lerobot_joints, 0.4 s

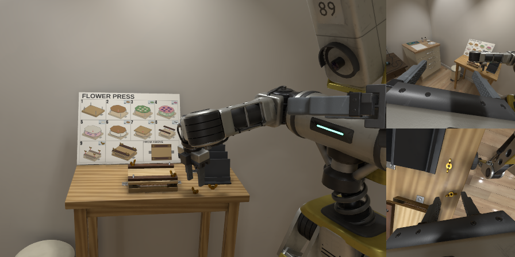R joints 87 -13 109 128 97 70 54, 195 -438 53, -17 -3 -99, -18 98 0, 49. L joints 55 44 4 108 -68 86 -26, 410 202 473, 32 -93 -20, -94 -29 -20, 110. Torso joints 400. Base. Camera 787 512 576, -49 -82 -29, -86 50 5
{"right_j1.pos": 86.8, "right_j2.pos": -12.6, "right_j3.pos": 109.2, "right_j4.pos": 128.3, "right_j5.pos": 96.9, "right_j6.pos": 70.5, "right_j7.pos": 53.7, "right_grip.pos": 45, "left_j1.pos": 55.4, "left_j2.pos": 44.2, "left_j3.pos": 3.8, "left_j4.pos": 108.1, "left_j5.pos": -68.4, "left_j6.pos": 85.5, "left_j7.pos": -25.8, "left_grip.pos": 100, "t1.pos": 399.6, "forward.pos": 0.0, "left.pos": 0.0, "turn_left.pos": 0.0}

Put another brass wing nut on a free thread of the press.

{"right_j1.pos": 83.8, "right_j2.pos": -11.9, "right_j3.pos": 112.6, "right_j4.pos": 126.1, "right_j5.pos": 101.2, "right_j6.pos": 68.7, "right_j7.pos": 54.4, "right_grip.pos": 45, "left_j1.pos": 55.4, "left_j2.pos": 44.2, "left_j3.pos": 3.8, "left_j4.pos": 108.1, "left_j5.pos": -68.4, "left_j6.pos": 85.5, "left_j7.pos": -25.8, "left_grip.pos": 100, "t1.pos": 399.7, "forward.pos": 0.0, "left.pos": 0.1, "turn_left.pos": 0.0}
